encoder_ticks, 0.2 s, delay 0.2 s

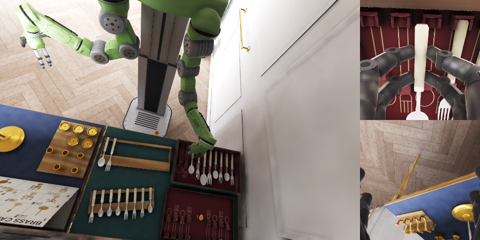R joints 76 -21 74 75 125 142 -13, 188 -619 260, 8 -30 -95, 49 84 -23, 126, tips 18 -74 147, 18 74 147, -18 74 147, -18 -74 147. L joints 29 -3 29 80 131 134 16, 431 389 60, 0 -1 -100, -8 100 -1, 8, tips 19 13 146, 18 -12 146, -18 -12 146, -18 12 146. Torso joints 743. Base. Camera 767 127 1100, -46 11 -88, -20 95 22
2912,1804,2895,2901,3468,3664,1903,126,18,-74,147,18,74,147,-18,74,147,-18,-74,147,2379,2016,2373,2954,3536,3575,2228,8,19,13,146,18,-12,146,-18,-12,146,-18,12,146,743,0,0,2048

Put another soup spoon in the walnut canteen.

2912,1803,2895,2902,3469,3663,1903,126,18,-74,147,18,74,147,-18,74,147,-18,-74,147,2401,2035,2346,2935,3565,3529,2231,0,19,2,141,18,4,139,-18,3,139,-18,-4,139,743,0,0,2048
